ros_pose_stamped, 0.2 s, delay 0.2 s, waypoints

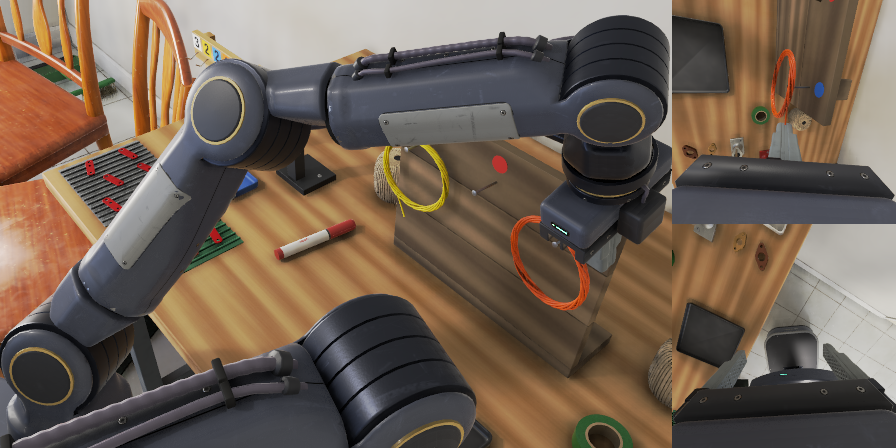R 444 35 1002, 0 0 -100, 0 -100 0, 110. L 584 360 1055, 19 28 -94, 54 77 34, 0. Camera 479 -151 1493, -22 72 -66, 95 30 0
right_pose: {position: {x: 0.4444, y: 0.0355, z: 1.0019}, orientation: {x: 1.000, y: 0.000, z: -0.001, w: 0.000}}
right_gripper: {position: 0.1100}
left_pose: {position: {x: 0.5838, y: 0.3604, z: 1.0548}, orientation: {x: 0.298, y: 0.939, z: 0.163, w: 0.052}}
left_gripper: {position: 0.0000}

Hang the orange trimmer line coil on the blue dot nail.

right_pose: {position: {x: 0.4439, y: 0.0353, z: 1.0024}, orientation: {x: 1.000, y: 0.000, z: 0.000, w: 0.000}}
left_pose: {position: {x: 0.5988, y: 0.3839, z: 1.0456}, orientation: {x: 0.296, y: 0.940, z: 0.164, w: 0.052}}
left_gripper: {position: 0.0002}
